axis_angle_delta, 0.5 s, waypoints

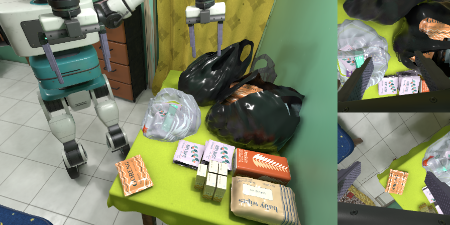R 440 28 346, 0 0 -100, 0 100 0, 128. L 461 472 315, 12 11 -99, 62 77 16, 82. Camera 1024 -28 674, -63 38 -67, 50 87 2

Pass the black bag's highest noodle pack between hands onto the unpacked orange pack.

right position: 0.0 0.0 0.0
left position: 5.8 3.7 -0.5; rotation: 0.34 -0.01 -0.94 46.8; gripper: 3.0
